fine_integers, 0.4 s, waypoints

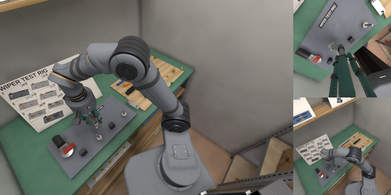R 387 276 146, 0 -1 -100, 43 -90 1, 38. Camera 10 143 731, 57 -21 -79, -35 -94 0
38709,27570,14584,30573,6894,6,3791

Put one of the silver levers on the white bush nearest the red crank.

37357,29902,11466,30363,8096,-50,0
